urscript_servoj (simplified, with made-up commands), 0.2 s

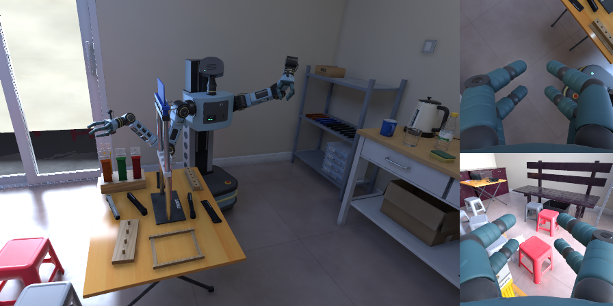R joints -6 11 111 125 47 -62 62, 38 -735 762, 35 -93 -9, -94 -35 0, 47, tips 18 -32 130, 19 32 131, -19 32 131, -19 -32 131. L joints 119 52 -71 81 114 -101 80, 488 223 972, 33 -44 -84, -80 -60 0, 22, tips 19 19 131, 19 -19 131, -19 -20 131, -19 19 130. Torso joints 351. Base. Camera 1593 -991 1303, -73 56 -40, 58 81 6
right: servoj([-0.1034, 0.1849, 1.9288, 2.1850, 0.8251, -1.0856, 1.0739])
right: rq_move(148)
right: set_thumb([0.018, -0.032, 0.130])
right: set_index([0.019, 0.032, 0.131])
right: set_middle([-0.019, 0.032, 0.131])
right: set_ring([-0.019, -0.032, 0.131])
left: servoj([2.0853, 0.9041, -1.2356, 1.4178, 1.9893, -1.7638, 1.3945])
left: rq_move(204)
left: set_thumb([0.019, 0.019, 0.131])
left: set_index([0.019, -0.019, 0.131])
left: set_middle([-0.019, -0.020, 0.131])
left: set_ring([-0.019, 0.019, 0.130])
set_torso([0.351])
set_base([0.000, 0.000, 0.0000])

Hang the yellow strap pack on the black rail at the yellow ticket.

right: servoj([-0.1980, 0.1627, 2.0446, 1.9852, 1.2660, -1.1437, 0.7578])
right: set_index([0.019, 0.031, 0.131])
right: set_middle([-0.019, 0.031, 0.131])
right: set_ring([-0.019, -0.031, 0.131])
left: servoj([2.0854, 0.9036, -1.2360, 1.4179, 1.9881, -1.7635, 1.3946])
left: rq_move(203)
left: set_thumb([0.019, 0.020, 0.130])
left: set_index([0.019, -0.020, 0.131])
set_base([0.000, 0.000, 0.0004])
